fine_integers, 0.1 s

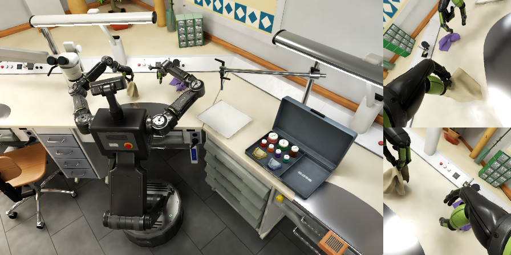R 590 -104 157, 2 22 -97, 95 30 9, 41, tips 15 19 124, 24 75 125, 7 75 125, -10 40 66, -22 39 60. L 599 127 145, 1 -2 -100, -52 86 -2, 0, tips 18 -46 122, 23 -57 126, 6 -52 124, -10 -43 56, -22 -42 51. Base. Camera -938 -536 1235, 69 10 -71, 8 -99 -6
59015,-10429,15663,-17631,-24427,-2967,4113,1454,1897,12401,2382,7516,12531,678,7503,12526,-977,3997,6609,-2161,3875,5961,59945,12746,14539,-8397,30235,-365,0,1785,-4638,12168,2334,-5735,12586,592,-5210,12419,-1000,-4290,5594,-2172,-4188,5093,0,0,0

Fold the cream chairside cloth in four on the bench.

59018,-10410,15658,-17630,-24428,-2968,4103,1467,1872,12403,2378,7439,12527,676,7523,12531,-981,3990,6564,-2144,3876,5965,61288,12615,14960,-10344,29530,-589,0,1993,-7370,10609,1989,-3723,11685,510,-3775,11546,-1029,-4244,5620,-2107,-4102,5164,-18,2,0
